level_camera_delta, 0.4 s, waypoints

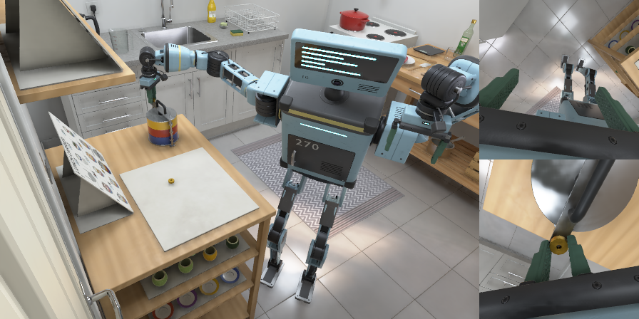R -370 794 1451, 0 100 0, -25 0 -97, 24. L 505 535 753, 0 100 0, -91 0 41, 110. Base. Camera 970, 4 62 79, 100 -6 0

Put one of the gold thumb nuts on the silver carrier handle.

R500505500500511500476 L500500500 B500500500
